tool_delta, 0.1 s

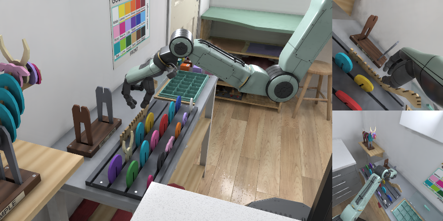R -80 509 931, -5 99 10, -99 -6 14, 14, tips 20 39 148, 31 73 150, 8 73 150, -13 48 79. Base. Camera 580, 2 50 87, 100 -3 0

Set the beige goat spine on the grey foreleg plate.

R501496520502500516499t500500500i500499500m500500500r500500500 B500500500
